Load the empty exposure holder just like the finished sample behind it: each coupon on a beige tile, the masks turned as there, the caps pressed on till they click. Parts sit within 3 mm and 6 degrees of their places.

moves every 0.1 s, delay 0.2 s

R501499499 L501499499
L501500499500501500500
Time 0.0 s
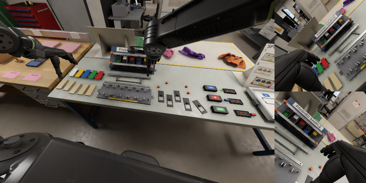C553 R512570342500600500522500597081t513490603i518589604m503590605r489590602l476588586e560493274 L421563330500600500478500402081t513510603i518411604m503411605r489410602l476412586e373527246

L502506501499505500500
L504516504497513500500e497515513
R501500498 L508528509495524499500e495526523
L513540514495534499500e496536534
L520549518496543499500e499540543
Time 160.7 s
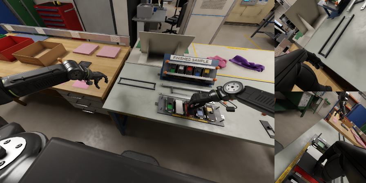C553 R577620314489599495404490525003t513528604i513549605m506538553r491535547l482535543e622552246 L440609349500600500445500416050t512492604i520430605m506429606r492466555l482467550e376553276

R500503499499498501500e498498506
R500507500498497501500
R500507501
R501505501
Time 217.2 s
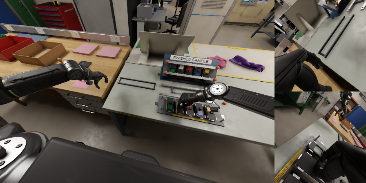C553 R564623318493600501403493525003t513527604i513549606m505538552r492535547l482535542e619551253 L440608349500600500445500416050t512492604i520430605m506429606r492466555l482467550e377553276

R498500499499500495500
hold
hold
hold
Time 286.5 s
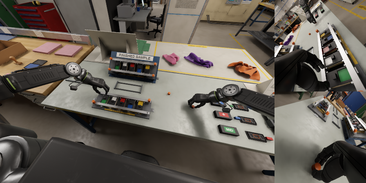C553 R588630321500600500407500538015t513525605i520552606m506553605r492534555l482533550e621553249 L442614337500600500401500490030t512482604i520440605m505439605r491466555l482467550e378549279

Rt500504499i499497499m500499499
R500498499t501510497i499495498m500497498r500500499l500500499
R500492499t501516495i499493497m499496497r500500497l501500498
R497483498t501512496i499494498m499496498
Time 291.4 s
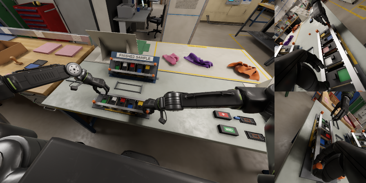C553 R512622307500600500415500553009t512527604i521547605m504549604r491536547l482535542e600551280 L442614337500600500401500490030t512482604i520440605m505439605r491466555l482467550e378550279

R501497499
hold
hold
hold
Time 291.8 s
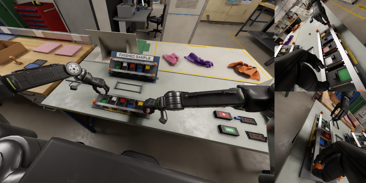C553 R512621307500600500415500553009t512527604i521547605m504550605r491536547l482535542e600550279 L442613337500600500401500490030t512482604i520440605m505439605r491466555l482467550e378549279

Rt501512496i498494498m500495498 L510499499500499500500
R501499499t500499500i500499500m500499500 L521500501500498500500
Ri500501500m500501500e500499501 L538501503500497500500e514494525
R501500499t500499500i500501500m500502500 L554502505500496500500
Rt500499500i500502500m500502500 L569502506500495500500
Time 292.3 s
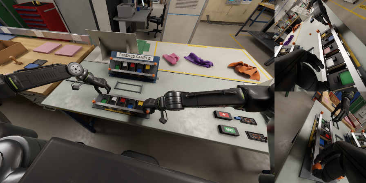C553 R512620307500600500415500553012t512525605i521548606m504551605r491536547l482535542e600550279 L447614337500600500401500488030t512482604i520440605m505439605r491466555l482467550e380549282

Rt500498500i500503500m500503500 L579502507500494500500
Rt500492500i501512499m500508500r500498502l500499503 L585503507501494500500e549491555
R500498499t500493500i499512499m501508500r500499502 L587503507501493500500e557489555
R501493499t500496500i499508500r500498505l501498505 L587503507501493499500e564488552
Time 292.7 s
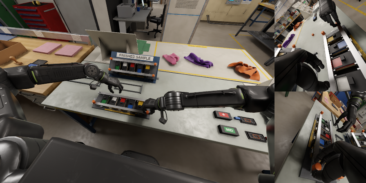C553 R512621307500600500415500553019t512522605i522553606m504555605r491536547l482535543e600550279 L470615340499600499402499482030t512482604i520440605m505439605r491466555l482467550e391547297

R504487499i498502500m501502500r500500504l500499502 L588502507501493499500e569489547
R516484499500501500500r500500503 L588502507501494499500e575493542
R531485500500502500500r500500502l500500501 L588502507501494499500e579498536
R550488501500504500500 L588502507501494499500e581502529
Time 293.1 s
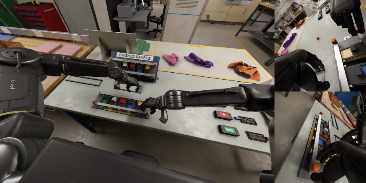C553 R513618307500600500415500553030t512518605i520561605m505561605r491535552l481533547e601547278 L497616343499600499403499475030t512482604i520440605m505439605r491466555l482467550e411543312

R566490503500504500500r500500502 L589503507501493499500e583506522
R576491503500505500500l501500501 L588503507501493499500e584510515
R580491504500505500500l501500501e539493437 L587503508501493499500e584512508
R582492504500505500500r500500501l500500501e535502434 L582504507501493499500e580514502
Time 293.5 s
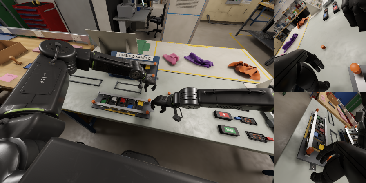C553 R531614308500600500417500556030t512518605i520561605m505561605r491534554l482533548e612541265 L524617346499600499405499469030t512482604i520440605m505439605r491466555l482467550e436544321

R583492504500505500500l500500502e529508436 L575505506501494499500e574517496
R583493504500505500500r500499501e522508441 L560507505501495499500
R583493504500505500500 L543507503
R583493504499505500500 L524506502
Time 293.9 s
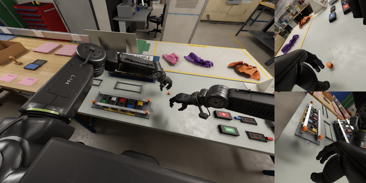C553 R554612310500600500420500561030t512518605i520561605m505561605r491534555l482533550e620541249 L546619348499600499407498463030t512482604i520440605m505439605r491466555l482467550e455547321

R582493504499505499500 L511503501
R578493504499505499500 L503501500501499499500
R571494503500504499500
R557495502500504499500
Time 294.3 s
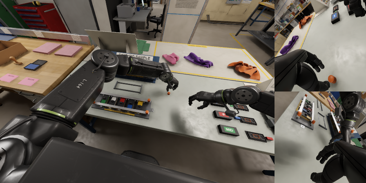C553 R583610312499600500424500565030t512518605i520561605m505561605r491534556l482533550e625545231 L555621349499600499408499462030t512482604i520440605m505439605r491466555l482467550e466551319

R542496501
R525497501
hold
hold
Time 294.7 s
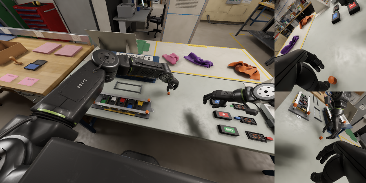C553 R598609312500600500427500568030t512518605i520561605m505561605r491534556l482533550e625547227 L555621349500600500408500461030t512482604i520440605m505439605r491466555l482467550e466551319

hold
R500499499500500500500
hold
R499499499
hold
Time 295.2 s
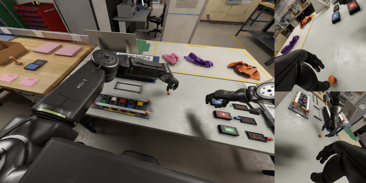C553 R600609313500600500427500568030t512518605i520561605m505561605r491534556l482533550e625547227 L555621349500600500408500461030t512482604i520440605m505439605r491466555l482467550e466551319

hold
R497499499 L498499499
R496498500 L497499500
hold
hold
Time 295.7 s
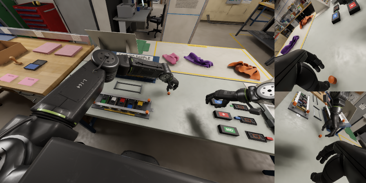C553 R600609313500600500427500568030t512518605i520561605m505561605r491534556l482533550e625547227 L555621349500600500408500461030t512482604i520440605m505439605r491466555l482467550e466551319

hold
hold
L499505496
L499512494
L498518494
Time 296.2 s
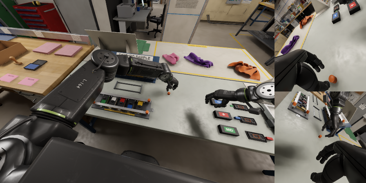C553 R600608313500600500427500568030t512518605i520561605m505561605r491534556l482533550e625547227 L554621349500600500408500461030t512482604i520440605m505439605r491466555l482467550e466551319

L498520497
L498518498
L499514499
hold
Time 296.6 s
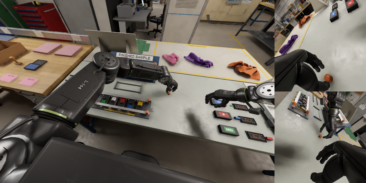C553 R600608313500600500427500568030t512518605i520561605m505561605r491534556l482533550e625547227 L554626348500600500408500461030t512482604i520440605m505439605r491466555l482467550e466555319

L499504498
hold
hold
hold
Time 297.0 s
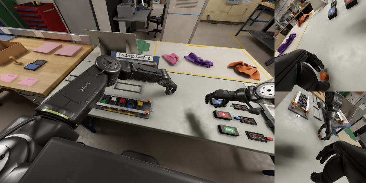C553 R600608313500600500427500568030t512518605i520561605m505561605r491534556l482533550e625547227 L554629348500600500408500461030t512482604i520440605m505439605r491466555l482467550e467556318

L498499500t500498500i500502500m501503500
Lt500496500i500505500m501505500
Lt500496500m500505500
Lt500496500i500505500m500505500
Lt500496500i500505500m500505500
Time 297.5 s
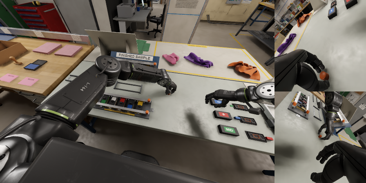C553 R600608313500600500427500568030t512518605i520561605m505561605r491534556l482533550e625547227 L554629348500600500408500461024t512479604i520443605m506442605r491466555l482467550e467556318

Lt500496500i500505500m500505500
Lt500496500i500505500m500505500
Lt500496500i500505500m500506500
Lt500499500i500501500m500501500
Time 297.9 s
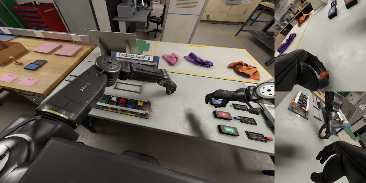C553 R600608313500600500427500568030t512518605i520561605m505561605r491534556l482533550e625547227 L554629348500600500408500461014t512475604i520448605m505448606r491466555l482467550e467556318

L498498499t501493498i499503499m500503498r500500499l501500499
L498491499t501487496i499505498m499505497r500500497l501500498
L494481499t502484494i499507497m499507496
L479472498t501486495l501500498e479476507
Re500501502 L461468498500499500500t501485495i499508497m500508497r500500498l501500498e461468509
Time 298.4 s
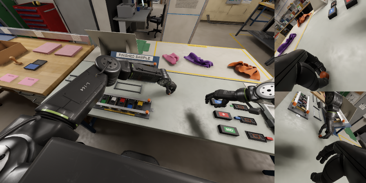C553 R600608313500600500427500568030t512518605i520561605m505561605r491534556l482533550e625547227 L554628348500600500408500461011t513474604i520450606m505450605r492466554l482467549e466555319

Re500497502 L440471498500498500500t501486496r500500498e444467508
L425478497500497500500r500500498l500500498e431471505
L416486496500496500500e425479500
L412492496499496500500r500500498l500500498e421484493
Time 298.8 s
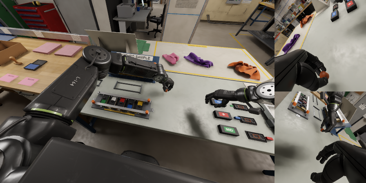C553 R600609313500600500427500568030t512518605i520561605m505561605r491534556l482533550e625546227 L542619348500600501408500460010t513473604i521450605m505450605r492467551l483467547e450545321

L411496496499496500500
L411498496
L411499495499497501500r500499498l500499499
L411500495499497501500
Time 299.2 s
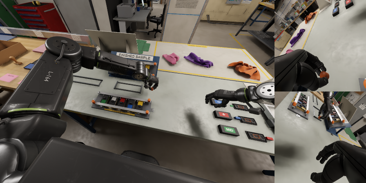C553 R600608313500600500427500568030t512518605i520561605m505561605r491534556l482533550e626546227 L515616348501600501410501456010t513473604i521450605m505450605r492467549l482467545e425540318

L411500496499496501500
L411500496499496500500
L411500496499496500500
L412500496499496500500e439518445
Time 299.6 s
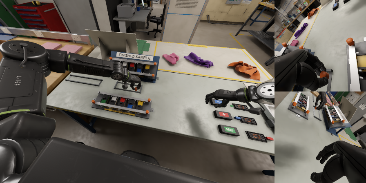C553 R600608313500600500427500568030t512518605i520561605m505561605r491534556l482533550e626546227 L488616347500600501412501453010t513473604i521450605m505450605r492466548l482466544e402541307

L411500496499497501500e447519443
L411500496499497501500e454517442
L415499497500497501500e464512446
L423499497500497500500
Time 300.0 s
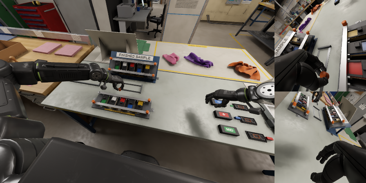C553 R600608313500600500427500568030t512518605i520561605m505561605r491534556l482533550e626546227 L460616347501600501414501449010t513473604i521450605m505450605r492466548l482466544e384546289

L438500497
L453500498499498501500
L471500498
hold
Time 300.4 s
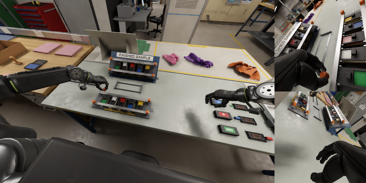C553 R600608313500600500427500568030t512518605i520561605m505561605r491534556l482533550e626546228 L437616346501600501416501447010t513473604i521450605m505450605r492466548l482466544e377549276

hold
hold
hold
hold
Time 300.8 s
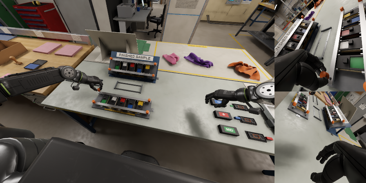C553 R600608313500600500427500568030t512518605i520561605m505561605r491534556l482533550e626546228 L432616346500600500416500446010t513473604i521450605m505450605r492466548l482466544e376549274

hold
hold
L501500499
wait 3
L500502499
L500506499501500499500
L500508498
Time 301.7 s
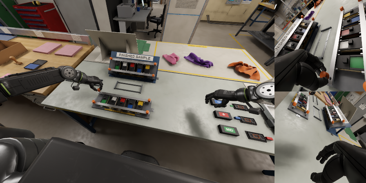C553 R600608313500600500427500568030t512518605i520561605m505561605r491534556l482533550e626546228 L432616346500600500416500446010t513473604i521450605m505450605r492466548l482466544e376549275

L500508498
L500505499
hold
L500501499
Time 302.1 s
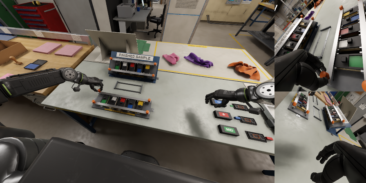C553 R600608313500600500427500568030t512518605i520561605m505561605r491534556l482533550e626546228 L432618346500600500416501446010t513473604i521450605m505450605r492466548l482466544e376550275

hold
hold
Lt502485495r500499499l500499499
Lt502482494i498509497m499509496
L500502499t503477491i497512496m499511495
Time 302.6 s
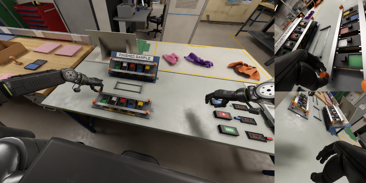C553 R600608313500600500427500568030t512518605i520561605m505561605r491534556l482533550e626546228 L432619346501600501416501446010t513474604i521450605m505450605r492466548l482466544e376550275

L500506499m499511494r499499500l500499500
L500509499t503477490i497513495m500512494
L500511499
L500511499m500511495
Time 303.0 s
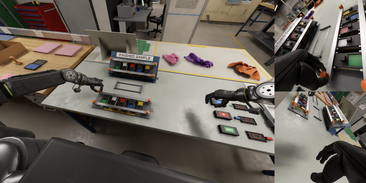C553 R600608313500600500427500568030t512518605i520561605m505561605r491534556l482533550e626546228 L432620346501600501416501446009t513473604i520451605m504451605r491465547l482465543e376550276

Li498512495
L499506499
L499502499
L499499499
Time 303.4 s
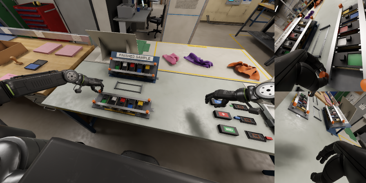C552 R600609313500600500427500568030t512518605i520561605m505561605r491534556l482533550e626546229 L432621347501600501416501446009t513474604i519452605m504452604r491464547l481465543e376550277

L499497499
L499497499
hold
hold
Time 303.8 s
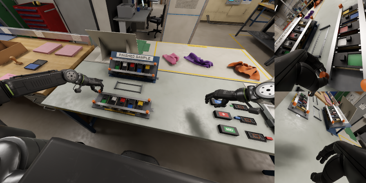C553 R600608313500600500427500568030t512518605i520561605m505561605r491534556l482533550e626546228 L432621346501600501416501446010t513474604i520452605m504452605r491464547l481465543e376550276

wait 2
L500499499t502482494i498509497m500508496
Lt500494499i499503499m500503499
Lt500501500i500499500m500499500
Lt500501500m500499500
Lt500501500i500498500m500498500
Lt500502500i500498500m500498500
Lt500505500i500493500m500493500r500500501l500501501
L499499499t500510500i500488500m500488500r500501504l500500502
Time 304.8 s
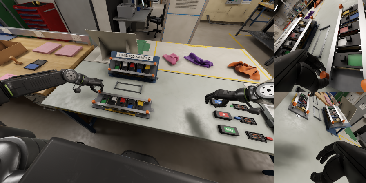C553 R600608313500600500427500568030t512518605i520561605m505561605r491534556l482533550e626546228 L432620346501600501416501446015t513476604i520448605m504449605r491464547l481465543e376550275

L498493499t500514500i500484500m500484500r500501503l500501503
L494486498m501487500r500501506l501502505
L482478496t500506500i500493500
L467472494l500500502
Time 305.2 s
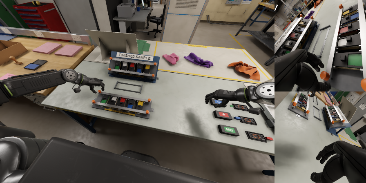C553 R600608313500600500427500568030t512518605i520561605m505561605r491534556l482533550e626546228 L432619346501600501416501446043t512489604i520433605m505433606r491466551l481466546e376550274

L449465491l500500501
L437460489r500500501l500500501
L433458489e493507466
L436460489
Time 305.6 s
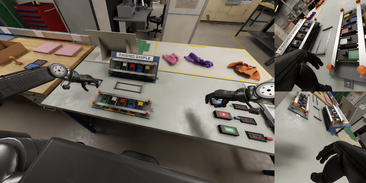C553 R600608313500600500427500568030t512518605i520561605m505561605r491534556l482533550e626546228 L418609344501600501416501446048t512491604i520430606m505430606r491466555l482467549e372550265

L447467491
L461476493
L476485495
hold
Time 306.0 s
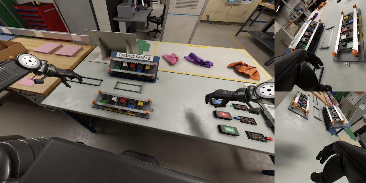C553 R600608313500600500427500568030t512518605i520561605m505561605r491534556l482533550e626546228 L401598341501600501416501446048t512491604i520430606m505430606r491466555l482467550e371552257

hold
hold
hold
hold
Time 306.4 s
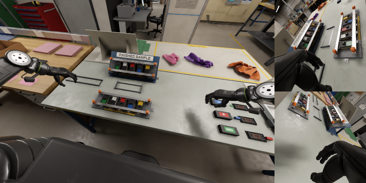C553 R600608313500600500427500568030t512518605i520561605m505561605r491534556l482533550e626546228 L398596341501600501416501446048t512491604i520430606m505430606r491466555l482467550e371552257

hold
hold
hold
hold
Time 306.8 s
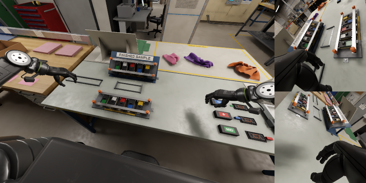C553 R600608313500600500427500568030t512518605i520561605m505561605r491534556l482533550e626546228 L398596341501600501416501446048t512491604i520430606m505430606r491466555l482467550e371552257

hold
hold
hold
hold
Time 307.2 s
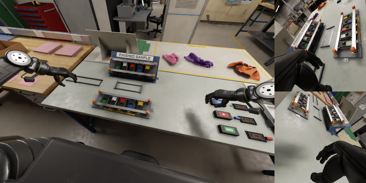C553 R600608313500600500427500568030t512518605i520561605m505561605r491534556l482533550e626546228 L398596341501600501416501446048t512491604i520430606m505430606r491466555l482467550e371552257

done
